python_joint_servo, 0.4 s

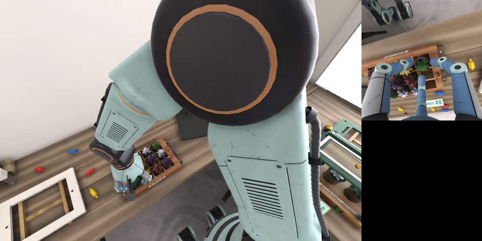R joints -31 14 126 -9 32 -9, 302 197 68, 0 0 -100, 67 74 0, 42, tips 0 -29 147, 25 14 146, -26 15 147. Torso joints 236. Base. Camera 40 171 657, 53 -33 -78, -52 -85 0
arm.servo_j([-0.549, 0.238, 2.204, -0.161, 0.564, -0.152])
arm.gripper.move(0.042)
arm.move_thumb(0.000, -0.029, 0.147)
arm.move_index(0.025, 0.014, 0.146)
arm.move_middle(-0.026, 0.015, 0.147)
torso.move(0.236)
base.move(0.000, 0.000, 0.000)

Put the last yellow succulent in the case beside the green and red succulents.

arm.servo_j([-0.419, 0.179, 2.178, -0.112, 0.637, -0.327])
arm.move_middle(-0.025, 0.014, 0.147)
